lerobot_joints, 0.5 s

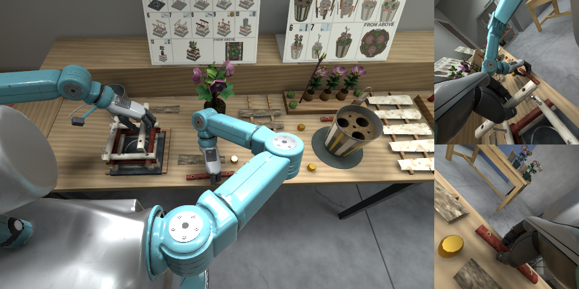R joints 79 51 -95 102 103 -101 -133, 333 -288 15, -3 -1 -100, -99 -10 4, 16, tips 15 32 124, 21 63 125, 4 63 125. L joints 107 21 -97 101 107 -46 -14, 419 -57 193, 0 -4 -100, -2 100 -4, 16, tips 15 -32 124, 21 -63 125, 4 -64 125. Torso joints 317. Base. Camera 2 -293 787, 51 -1 -86, -2 -100 -1
{"right_j1.pos": 78.8, "right_j2.pos": 51.4, "right_j3.pos": -94.8, "right_j4.pos": 102.2, "right_j5.pos": 103.0, "right_j6.pos": -101.4, "right_j7.pos": -133.2, "right_grip.pos": 17, "right_thumb_x.pos": 15.3, "right_thumb_y.pos": 31.8, "right_thumb_z.pos": 124.4, "right_index_x.pos": 21.1, "right_index_y.pos": 63.0, "right_index_z.pos": 125.1, "right_middle_x.pos": 4.1, "right_middle_y.pos": 62.9, "right_middle_z.pos": 125.0, "left_j1.pos": 106.9, "left_j2.pos": 21.1, "left_j3.pos": -97.2, "left_j4.pos": 100.8, "left_j5.pos": 107.5, "left_j6.pos": -46.3, "left_j7.pos": -13.9, "left_grip.pos": 17, "left_thumb_x.pos": 15.4, "left_thumb_y.pos": -32.5, "left_thumb_z.pos": 123.9, "left_index_x.pos": 20.6, "left_index_y.pos": -63.4, "left_index_z.pos": 125.0, "left_middle_x.pos": 4.0, "left_middle_y.pos": -63.9, "left_middle_z.pos": 124.7, "t1.pos": 317.5, "forward.pos": 0.0, "left.pos": 0.0, "turn_left.pos": 0.0}

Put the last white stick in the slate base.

{"right_j1.pos": 78.7, "right_j2.pos": 51.4, "right_j3.pos": -94.9, "right_j4.pos": 102.0, "right_j5.pos": 103.0, "right_j6.pos": -101.4, "right_j7.pos": -133.3, "right_grip.pos": 1, "right_thumb_x.pos": 15.9, "right_thumb_y.pos": 39.7, "right_thumb_z.pos": 122.1, "right_index_x.pos": 20.4, "right_index_y.pos": 57.1, "right_index_z.pos": 123.2, "right_middle_x.pos": 4.4, "right_middle_y.pos": 59.0, "right_middle_z.pos": 123.3, "left_j1.pos": 104.8, "left_j2.pos": 20.9, "left_j3.pos": -98.3, "left_j4.pos": 101.0, "left_j5.pos": 105.3, "left_j6.pos": -44.8, "left_j7.pos": -14.8, "left_grip.pos": 1, "left_thumb_x.pos": 16.2, "left_thumb_y.pos": -42.0, "left_thumb_z.pos": 121.1, "left_index_x.pos": 20.3, "left_index_y.pos": -57.5, "left_index_z.pos": 123.4, "left_middle_x.pos": 4.1, "left_middle_y.pos": -61.5, "left_middle_z.pos": 123.7, "t1.pos": 317.4, "forward.pos": -0.1, "left.pos": -0.2, "turn_left.pos": 0.0}
